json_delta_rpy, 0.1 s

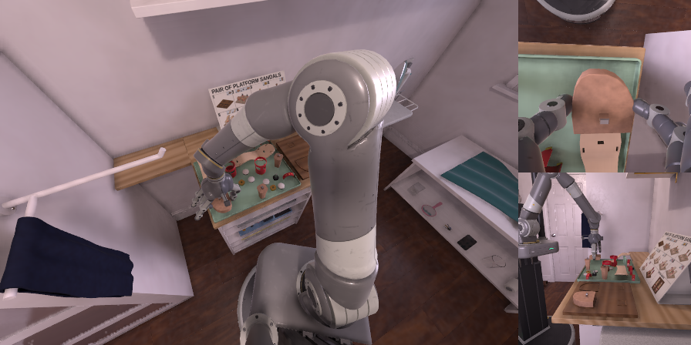R 320 376 63, -5 7 -100, -56 82 8, 73, tips 0 -51 176, 30 105 172, 0 45 178, -30 105 172. Camera 11 168 757, 56 9 -82, 15 -99 0

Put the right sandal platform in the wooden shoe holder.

{"arm": {"grip": 0.38}}
